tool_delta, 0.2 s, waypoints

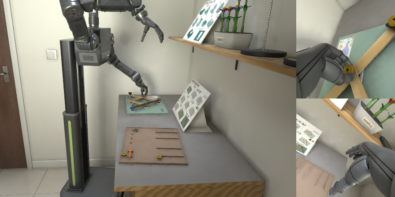R 21 75 1235, 0 100 0, 100 0 -10, 81, tips 13 -10 103, 18 89 104, 3 90 105, -11 90 102, -24 88 86. L -17 596 1983, 1 100 0, -66 1 -75, 18, tips 13 -22 104, 20 -52 105, 5 -53 105, -8 -34 54, -18 -33 49. Base. Camera 657, 1 30 95, 100 -3 0

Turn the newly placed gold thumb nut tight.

R500500500 L498500500500500550484t501488497i499506498m499507497r500500498l501500499 B500500500
